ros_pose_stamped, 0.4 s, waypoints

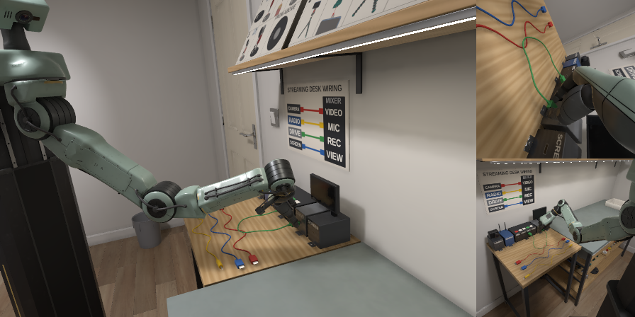R 670 354 55, 33 33 -89, -68 73 2, 6, tips 20 38 149, 21 74 151, 8 54 76, -13 51 68. Base. Camera 939 -498 504, -45 86 -24, 89 44 -10
pose: {position: {x: 0.6704, y: 0.3543, z: 0.0548}, orientation: {x: -0.355, y: 0.904, z: 0.096, w: 0.219}}
gripper: {position: 0.0064}
thumb: {thumb_x: 0.0202, thumb_y: 0.0382, thumb_z: 0.1487}
index: {index_x: 0.0212, index_y: 0.0736, index_z: 0.1508}
middle: {middle_x: 0.0084, middle_y: 0.0539, middle_z: 0.0763}
ring: {ring_x: -0.0133, ring_y: 0.0510, ring_z: 0.0682}
base: {forward: 0.0000, left: 0.0000, turn_left: 0.000}

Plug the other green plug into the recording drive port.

pose: {position: {x: 0.6735, y: 0.3572, z: 0.0545}, orientation: {x: -0.350, y: 0.905, z: 0.099, w: 0.221}}
gripper: {position: 0.0000}
thumb: {thumb_x: 0.0207, thumb_y: 0.0488, thumb_z: 0.1456}
index: {index_x: 0.0224, index_y: 0.0626, index_z: 0.1473}
middle: {middle_x: 0.0084, middle_y: 0.0540, middle_z: 0.0765}
ring: {ring_x: -0.0133, ring_y: 0.0510, ring_z: 0.0683}
base: {forward: 0.0002, left: 0.0000, turn_left: 0.000}
